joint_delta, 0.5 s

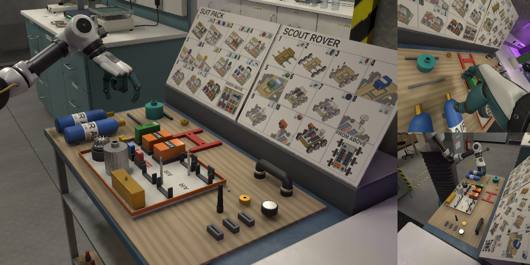R joints 23 1 88 -32 -94 59, 505 -333 104, 0 0 -100, 39 -92 0, 66, tips 14 6 124, 24 88 126, 7 87 125, -10 41 66, -21 39 60. Torso joints 445. Base. Camera -328 -1236 535, 73 54 -42, 59 -81 0

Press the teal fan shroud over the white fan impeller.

R529527455597603352504t501498500i500502500m500502500l500500500
